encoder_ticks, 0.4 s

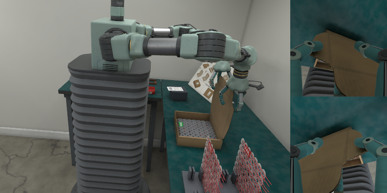R joints 100 26 -111 79 -98 80 -8, 601 -136 249, 7 13 -99, -82 -55 -14, 69, tips 0 -42 147, 37 22 147, -37 22 147. L joints 92 23 -95 74 -113 93 -14, 607 99 249, 7 -14 -99, 79 -60 14, 69, tips 0 43 147, 37 -21 147, -37 -21 147. Torso joints 468. Base. Camera 193 -1054 661, -1 91 -41, 100 4 7
3191,2348,788,2944,928,2957,1952,69,0,-42,147,37,22,147,-37,22,147,3095,2306,965,2896,763,3102,1889,69,0,43,147,37,-21,147,-37,-21,147,468,0,0,2048

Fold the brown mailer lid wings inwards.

3185,2344,793,2922,930,2963,2038,70,0,-43,147,38,22,147,-37,22,147,3086,2303,976,2871,759,3107,1973,69,0,43,146,37,-21,147,-37,-21,147,468,0,0,2048
